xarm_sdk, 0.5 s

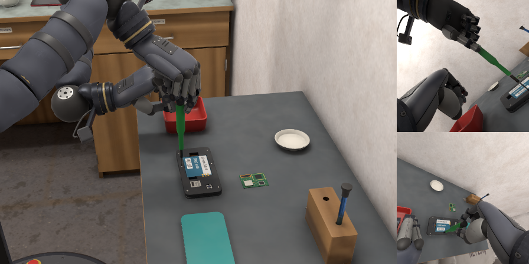R 420 -92 1021, 3 -6 -100, 97 -23 4, 2, tips 17 34 124, 20 58 125, 6 45 63, -10 43 56, -22 42 50. L 414 22 963, 84 25 -49, -51 3 -86, 0, tips 21 -44 80, 18 -48 125, 6 -43 74, -10 -40 67, -22 -39 60. Base. Camera 509 -868 1489, -6 83 -56, 100 7 -1
right.set_servo_cartesian([420.0, -91.8, 1021.1, 177.5, 2.7, 76.4])
right.set_gripper_position(22)
right.move_thumb(16.9, 34.2, 124.0)
right.move_index(19.7, 58.4, 125.1)
right.move_middle(6.4, 45.0, 62.9)
right.move_ring(-10.3, 43.0, 55.9)
right.move_little(-22.1, 42.1, 50.4)
left.set_servo_cartesian([414.0, 21.8, 962.7, -119.6, 8.5, -78.5])
left.set_gripper_position(0)
left.move_thumb(20.9, -44.3, 80.4)
left.move_index(17.6, -47.9, 124.6)
left.move_middle(6.0, -43.4, 74.3)
left.move_ring(-10.1, -39.8, 66.6)
left.move_little(-22.3, -38.7, 59.9)
base.move(0.0, 0.0, 0.0)

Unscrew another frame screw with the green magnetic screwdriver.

right.set_servo_cartesian([419.9, -92.8, 1017.8, 178.0, 2.7, 114.3])
right.set_gripper_position(0)
right.move_thumb(20.9, 52.4, 117.9)
right.move_index(19.7, 39.7, 117.0)
right.move_middle(6.3, 45.1, 63.0)
right.move_ring(-10.6, 42.4, 55.6)
right.move_little(-21.7, 42.2, 50.4)
left.set_servo_cartesian([414.4, 21.0, 962.4, -119.7, 8.6, -78.5])
left.move_thumb(21.0, -44.0, 79.8)
left.move_index(17.2, -47.6, 124.3)
left.move_middle(6.0, -43.2, 74.8)
left.move_ring(-10.1, -39.9, 66.5)
left.move_little(-22.1, -38.9, 60.0)
base.move(0.2, 0.0, 0.0)
